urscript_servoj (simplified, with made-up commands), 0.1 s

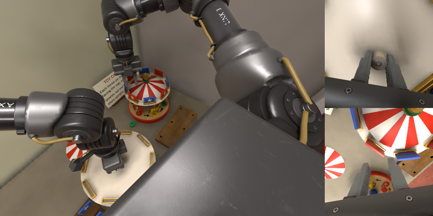R joints 110 35 -120 96 -70 14 -2, 551 -299 302, 0 0 -100, -48 -88 0, 32. L joints 103 -15 -109 114 -65 3 -73, 323 -54 246, 0 1 -100, 93 -36 0, 25. Torso joints 875. Base. Camera 103 -52 763, 43 -43 -80, -71 -71 0
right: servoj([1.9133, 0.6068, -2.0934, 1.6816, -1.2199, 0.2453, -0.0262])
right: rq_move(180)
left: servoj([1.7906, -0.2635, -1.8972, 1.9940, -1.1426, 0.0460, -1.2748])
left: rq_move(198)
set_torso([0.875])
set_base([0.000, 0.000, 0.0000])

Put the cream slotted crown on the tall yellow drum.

right: servoj([1.9130, 0.6072, -2.0938, 1.6807, -1.2196, 0.2455, -0.0275])
left: servoj([1.7232, -0.2711, -1.9545, 1.9614, -1.1225, -0.0174, -1.3056])
left: rq_move(216)
set_base([0.000, 0.000, 0.0002])
